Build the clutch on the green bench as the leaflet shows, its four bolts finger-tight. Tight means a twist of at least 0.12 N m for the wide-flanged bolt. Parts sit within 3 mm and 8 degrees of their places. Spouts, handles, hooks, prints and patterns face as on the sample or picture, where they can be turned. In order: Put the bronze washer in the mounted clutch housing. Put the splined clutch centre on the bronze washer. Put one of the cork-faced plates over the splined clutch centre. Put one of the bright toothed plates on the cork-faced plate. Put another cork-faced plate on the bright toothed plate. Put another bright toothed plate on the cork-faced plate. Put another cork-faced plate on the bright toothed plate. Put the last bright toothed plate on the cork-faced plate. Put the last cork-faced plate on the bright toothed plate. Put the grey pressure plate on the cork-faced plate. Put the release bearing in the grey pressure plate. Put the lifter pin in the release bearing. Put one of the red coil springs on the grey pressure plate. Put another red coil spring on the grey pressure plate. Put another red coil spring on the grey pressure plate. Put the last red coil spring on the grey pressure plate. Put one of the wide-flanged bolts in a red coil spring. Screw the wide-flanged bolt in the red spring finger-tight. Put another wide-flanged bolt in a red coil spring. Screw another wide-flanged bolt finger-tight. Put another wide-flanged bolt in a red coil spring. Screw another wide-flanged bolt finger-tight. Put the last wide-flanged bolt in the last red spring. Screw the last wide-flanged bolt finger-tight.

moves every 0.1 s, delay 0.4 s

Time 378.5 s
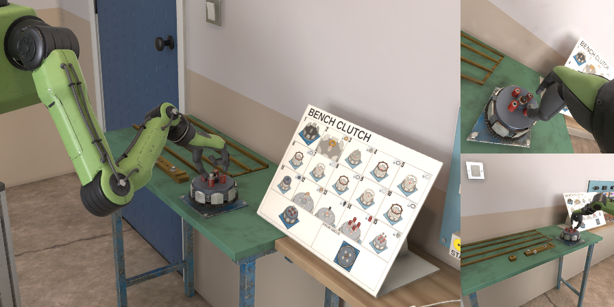C524 R493687650520598507592479533024t517520624i515575625m506543574r490540566e436663571

R496499514500495500500
R495499511500496500500t506502501
R492500504500497500500t508504500
R494500493500500500500t506506500
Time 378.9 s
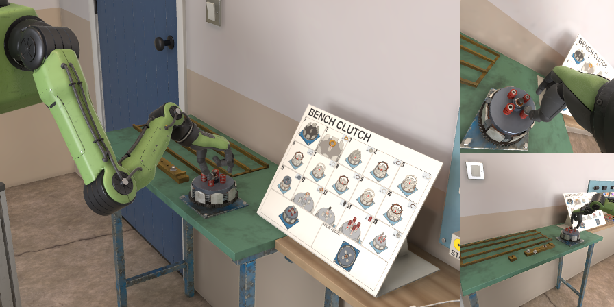C524 R495687651520598506593479531026t511518624i515575625m506543574r490540566e437663572

R500500484501503500500t501502500
R506500485501505500500t499500500
R511500493500505500500t498499500
R509500503
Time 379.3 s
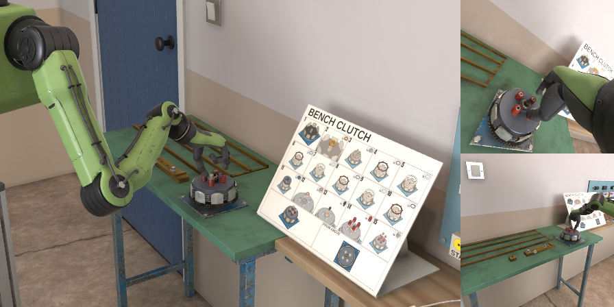C524 R492687654520598507591479536026t516518624i515575625m506543574r490540566e435665575

R503499509500499500500
R497499512500496500500
R496499514500495500500
R495499511500496500500t506502500
